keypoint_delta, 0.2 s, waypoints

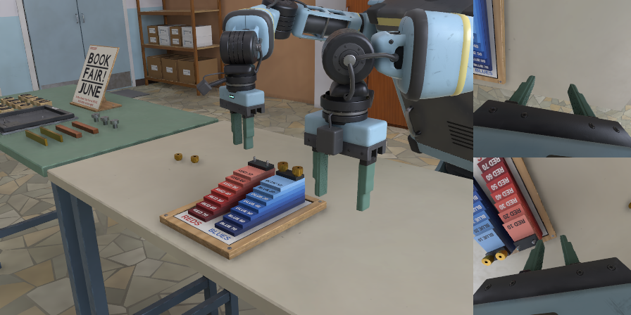R 0 320 1011, 0 100 1, -55 -1 84, 33. L 146 298 652, -1 100 0, 68 1 -73, 66. Base. Camera 434, -2 33 94, 100 5 0

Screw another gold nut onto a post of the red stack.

R461502544513499513489499491 L500500500 B500500500
